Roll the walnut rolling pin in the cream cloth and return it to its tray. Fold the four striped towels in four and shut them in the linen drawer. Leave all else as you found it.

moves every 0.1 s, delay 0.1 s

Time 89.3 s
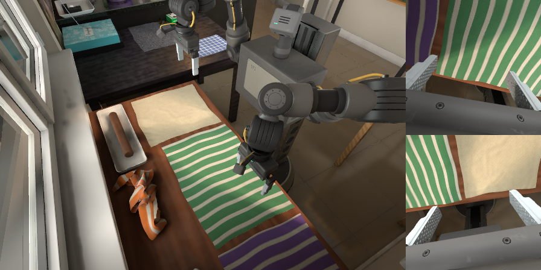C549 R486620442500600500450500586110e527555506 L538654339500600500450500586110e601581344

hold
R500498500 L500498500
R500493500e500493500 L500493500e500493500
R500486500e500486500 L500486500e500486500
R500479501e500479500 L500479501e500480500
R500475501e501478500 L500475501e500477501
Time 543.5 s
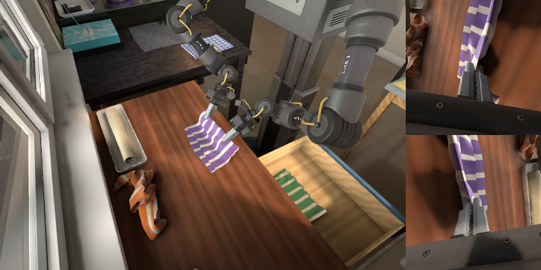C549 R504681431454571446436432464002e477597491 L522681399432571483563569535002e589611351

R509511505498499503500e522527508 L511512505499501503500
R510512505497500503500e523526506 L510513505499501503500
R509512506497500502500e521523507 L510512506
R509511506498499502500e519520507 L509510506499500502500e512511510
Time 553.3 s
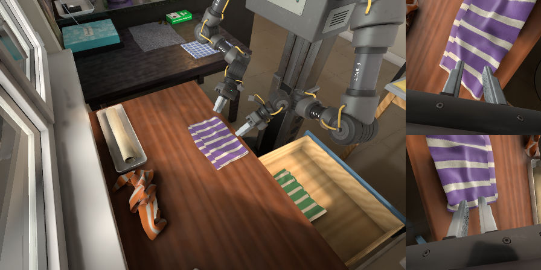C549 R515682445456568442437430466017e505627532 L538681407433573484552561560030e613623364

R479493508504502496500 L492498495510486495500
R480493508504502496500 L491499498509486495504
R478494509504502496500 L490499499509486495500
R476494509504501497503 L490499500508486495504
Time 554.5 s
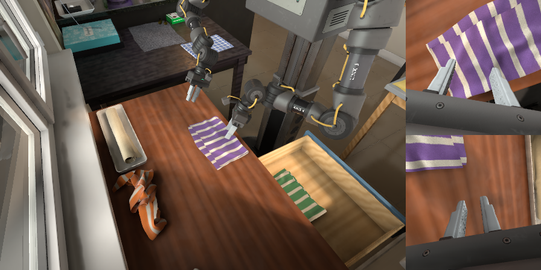C549 R484675456463581456427445460023e483607551 L525679407460590483512523597055e610630378

R475498508503501497500e488487500 L491500502508487496500
R477497507503501497500 L492500503508488495503
R480498507503500498500 L493501503506488494500
R485498505503500498500 L492503503505489494504
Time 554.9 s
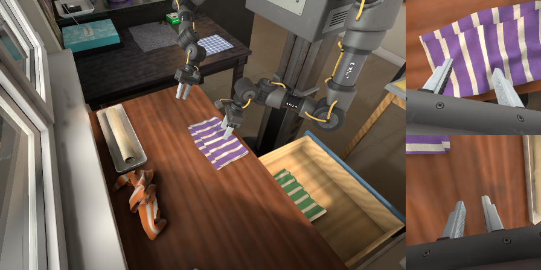C549 R473674459465585460424450459028e478601552 L522679408468594488495511599063e609634391

R490499503502501498500 L492504503504489494500
R494499500502501498503 L492505504505489493503
R498500500501500499500 L492505503504488493500
L493507504505488493504
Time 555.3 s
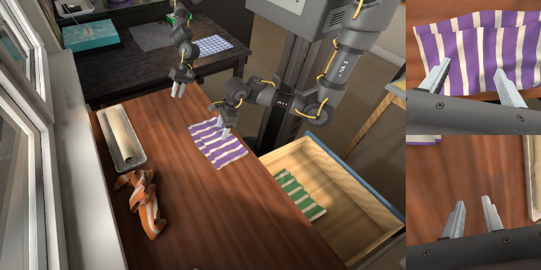C549 R468673461467587463422453458028e476599551 L519681410479597490480506598070e601635396

L493507503505489494500
L494507504505490494503
L494507503504490494500
L495507503504490494504
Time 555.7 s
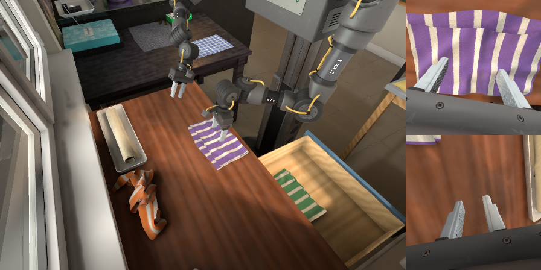C549 R468673461468587463422453458031e476599551 L516683411488599494467502594077e594634403

L496506502504491494500
L497504502503492495504
L497502502502493496500
L499501501502495497500
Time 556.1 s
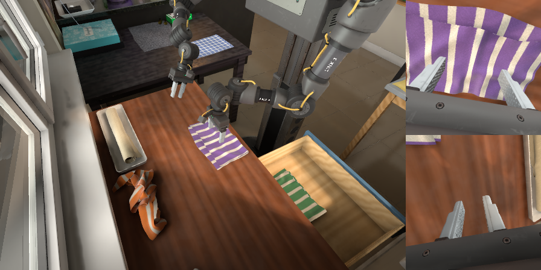C549 R468673461468587463422453458031e476599551 L514686412497600499455500589085e588634407

hold
hold
hold
L500502500
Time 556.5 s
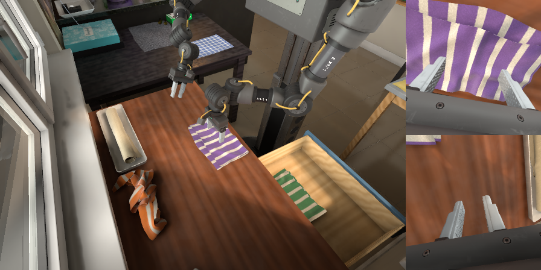C549 R468673461468587463422453458031e476599551 L514686412500600501450500586085e586633408

L500504500
L501506501
L501507501
L502509501
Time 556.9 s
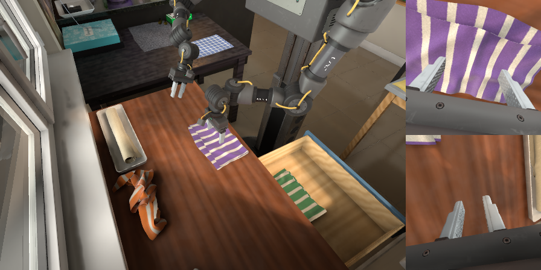C549 R468673461468587463422453458031e476599551 L514688413500600501450500586085e587633409

L501510501
L502511502
L501511502
L502510502499500501500
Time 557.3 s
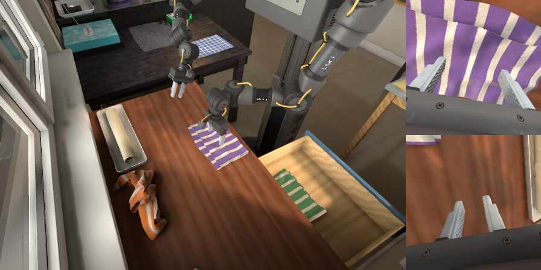C549 R468673461468587463422453458031e476599551 L514692413500600501450500587085e587633412

L501509501
L501507500
L500504500
hold
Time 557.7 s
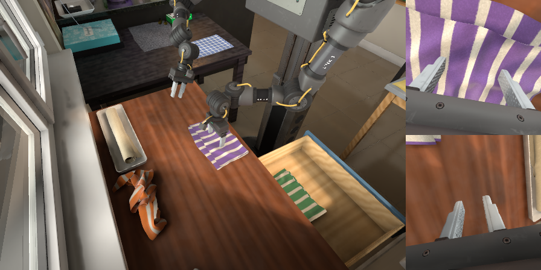C549 R468673461468587463422453458031e476599551 L515696414499600500450500586085e588634415

hold
hold
L501501500
L501502500
L500503500
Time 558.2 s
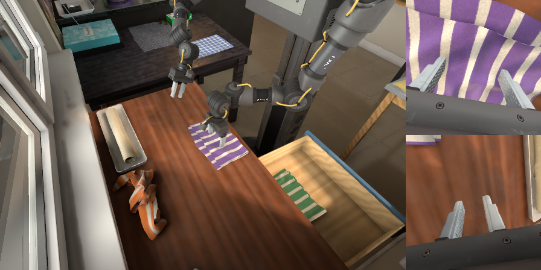C549 R468673461468587463422453458031e476599551 L515696414499600500450500586085e588634416

L500503500
L500503500
L500503500
L500503500500500500493
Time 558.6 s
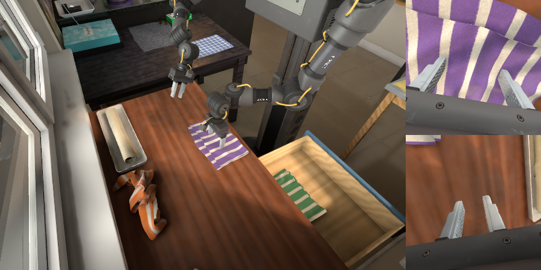C549 R468673461468587463422453458031e476599551 L515697414499600500450500586085e588634416

L500504500
hold
L501503500
L501503500500500500495
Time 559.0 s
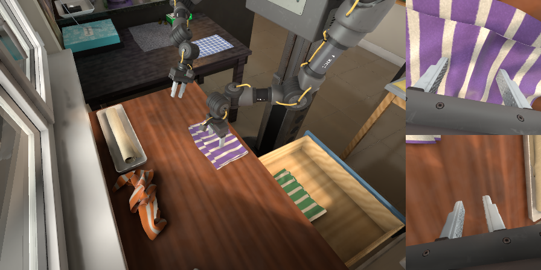C549 R468673461468587463422453458031e476599551 L515697414499600500450500587078e588633417

hold
hold
hold
L501502500500500499495
hold
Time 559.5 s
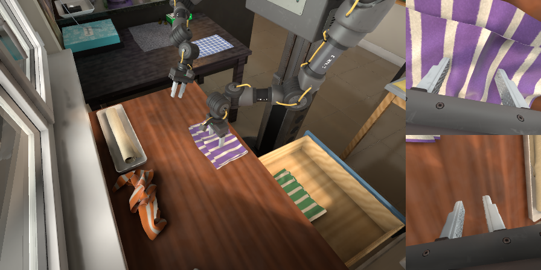C549 R468673461468587463422453458031e476599551 L515697414499600500450500587069e588633417

L500503499
hold
L501503499500500500494
hold
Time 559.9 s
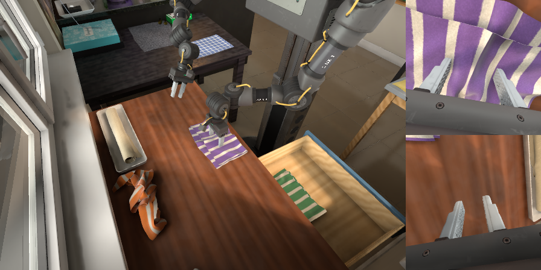C549 R468673461468587463422453458031e476599551 L515697414500600500450500587063e588633417

hold
hold
L501503500500500500495
hold
hold
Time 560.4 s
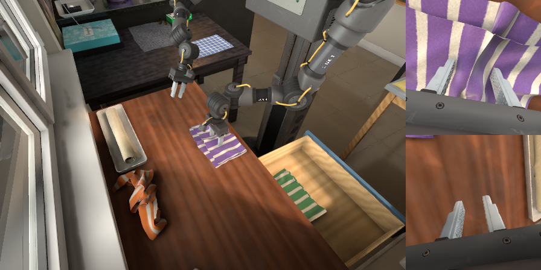C549 R468673461468587463422453458031e476599551 L515697414500600500450500587058e588633417

hold
R500500500 L501502500500500500495
hold
L501503500
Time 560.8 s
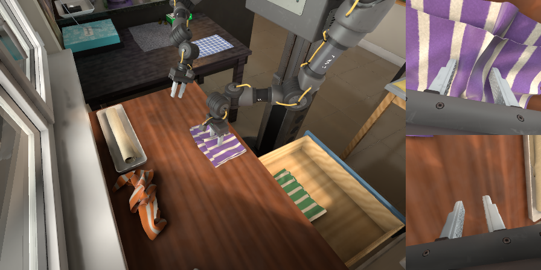C549 R468673461468587463422453458031e476599551 L515697414499600500450500587054e588633417

hold
L501503500500499500494
hold
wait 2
L500503500500500499495
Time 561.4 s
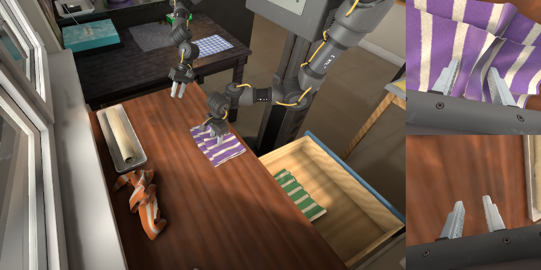C549 R468673461468587463422453458031e476599551 L515697414499600500449500586048e588633417

hold
hold
hold
L501502499500500500495
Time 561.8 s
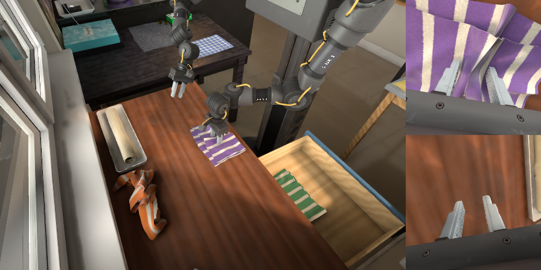C549 R468673461468587463422453458031e476599551 L515697414500600500449500586043e588633417

hold
L501503500
hold
L501503500500500500495
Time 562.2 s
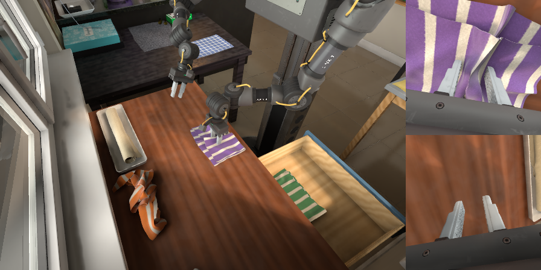C549 R468673461468587463422453458031e476599551 L515697414500600500450500586038e588633417

hold
hold
hold
L501503499500500500494
hold
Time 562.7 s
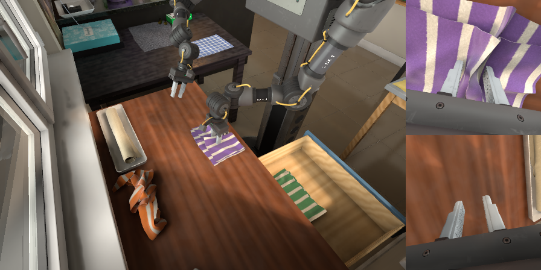C549 R468673461468587463422453458031e476599551 L515697414499600500450500586028e588633417

hold
hold
L501503500500500500495
hold
hold
